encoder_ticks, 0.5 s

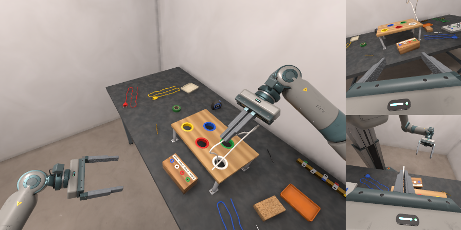R joints 48 51 -36 110 -58 96 -62, 454 -199 352, -38 69 -61, 88 48 0, 4. L joints -9 36 3 118 -87 69 -61, 449 206 156, 28 -87 -41, -95 -31 0, 128. Torso joints 829. Base. Head -3 43. Camera 137 -5 760, 73 -4 -68, -5 -100 0
2599,2630,1643,3296,1388,3136,1345,4,1942,2458,2085,3394,1063,2827,1352,128,829,0,0,2048,2014,2537

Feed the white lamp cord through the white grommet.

2547,2599,1554,3431,1171,3074,1420,0,1942,2458,2085,3394,1063,2827,1352,128,829,0,0,2048,2014,2537
